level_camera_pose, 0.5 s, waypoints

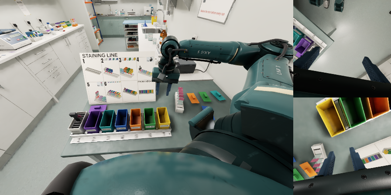R 79 323 364, -1 100 -2, -99 -1 12, 38. L -371 186 47, 0 100 0, -82 0 -57, 110. Base. Head -34 45. Camera 468, 0 70 71, 100 0 0
R520581341499600498401499512038 L407547262500600500418500443110 B500500500 E500500

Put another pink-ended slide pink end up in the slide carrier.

R550588348499600498402500518038
